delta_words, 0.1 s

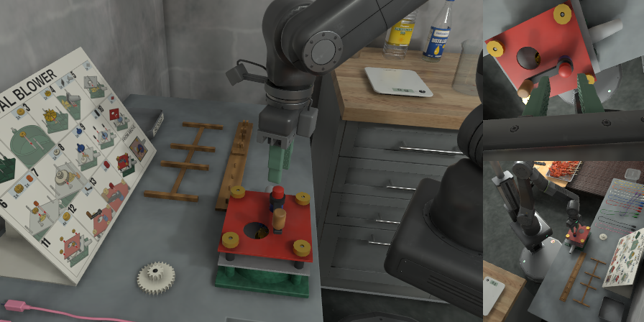R 74 340 491, 0 100 0, 41 0 91, 34. Base. Camera 514, 2 55 83, 100 -3 0

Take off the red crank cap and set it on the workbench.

R right 2 down 26 away 2 ccw 2 B500500500
